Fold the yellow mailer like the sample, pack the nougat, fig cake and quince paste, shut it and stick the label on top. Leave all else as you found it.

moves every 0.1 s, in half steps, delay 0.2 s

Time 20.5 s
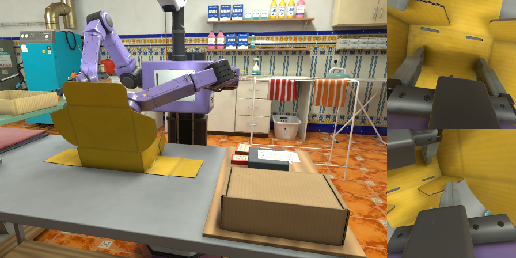C516 R404573463502585447480449417000e399467550 L420591473453588511524500597094e522517487

R497510497
hold
L503516500
L509488497499500496500
L518454493499500493500
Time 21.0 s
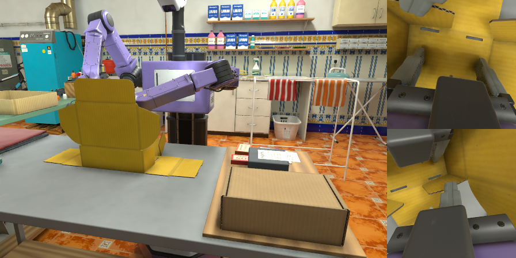C516 R404574464502585448480449416000e399466550 L420591473453588511524500597094e522517487

L538418488497500483500
L558394485495500475500e521420513
L579398492492500466500e527414519
L598410499490500462500e534414523
L613436515490500462500e547418524
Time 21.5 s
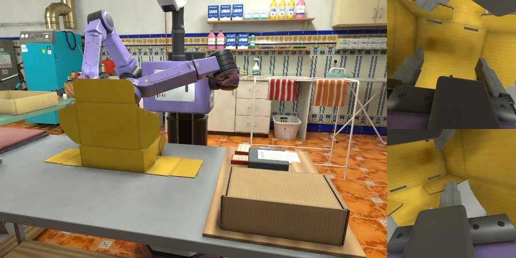C516 R404573464502585448480450416000e399466550 L429576471465593508523500597094e527505489

L624458529492500463500e559426526
L630476540495500466500
L631488542495500466500
L620504533496500470500
L605524523496500476500
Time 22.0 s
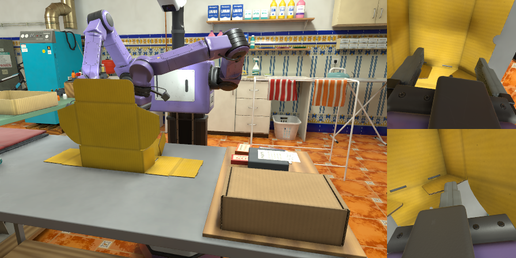C516 R404573464502585448480450416000e399466550 L454566477489599502523501597094e539489494

L575544508499500484500e535502502
L547554493
L520538475
L502514462
L492496452
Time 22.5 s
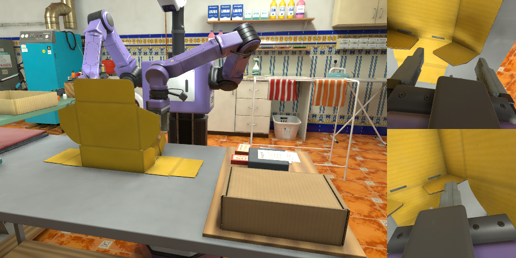C516 R404573464502586448480450416000e399466550 L469573477499600500524500597094e546488495

L486494449
L486500446
L485506445
L486514443e479526484
L486520446497500500480e479528484
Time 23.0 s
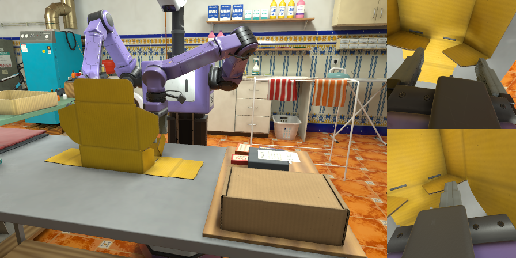C516 R404574464502585448480450416000e399466550 L467572468500600501524499597094e543491493

L490528459
L493532473497500500482
L497528486
L499526493
hold
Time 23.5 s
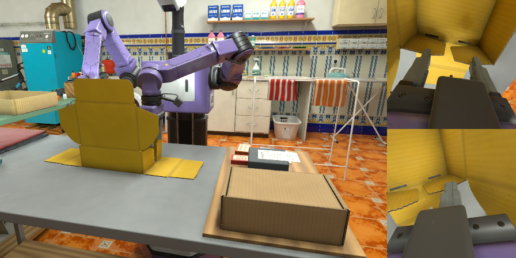C516 R404574464502585448480450416000e399466550 L465574460500600501524499597071e539495491

L500524500
hold
hold
R490494504501512501500 L500522503497500500496
R480480511500526500500
R469472520501538496500
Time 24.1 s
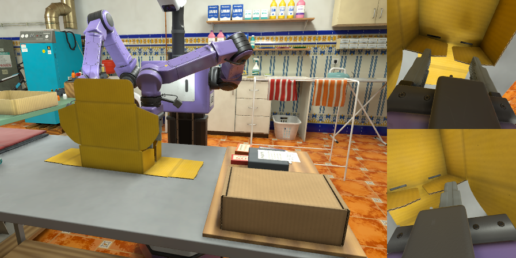C516 R404574464502585448480450416000e400466550 L465574460500600501523499597070e539495491

R462474524503542492500
R455488525506542486500
R450502521507540479500
R449512519507538476500
R449514519506538475500
